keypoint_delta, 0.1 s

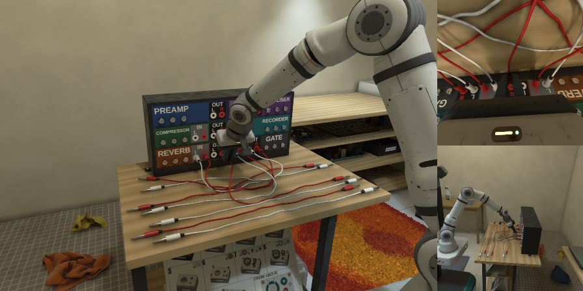R 29 363 860, -19 85 50, -94 0 -35, 11. Base. Camera 422, 0 35 94, 100 1 0

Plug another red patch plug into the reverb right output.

R499499506489501496510501503
